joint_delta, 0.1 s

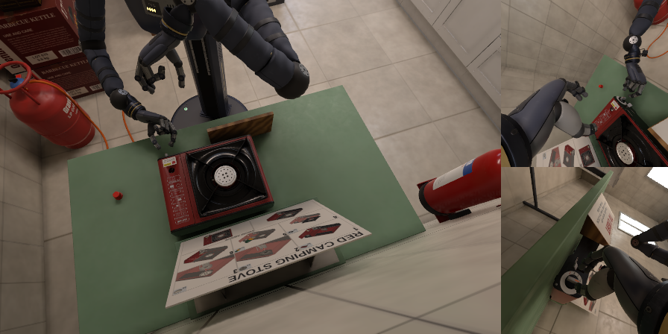R joints 7 27 -44 108 78 -27 -136, 449 40 58, 84 49 -25, -50 86 0, 28, tips 15 25 124, 23 69 126, 6 68 125, -10 40 66, -22 39 60. L joints 71 42 -36 135 78 -99 5, 413 125 358, 35 16 -92, -38 92 1, 60, tips 15 -9 124, 24 -84 125, 6 -85 125, -10 -40 66, -21 -39 60. Torso joints 715. Base. Camera 806 435 902, -37 -8 -92, -23 97 1

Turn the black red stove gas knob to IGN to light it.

R501501501502499498505500t500501500m500501500r500500499l500500500 L566551539492619502471500t500500500i499500500m500500500r500500500l500500500 T499 B500500500
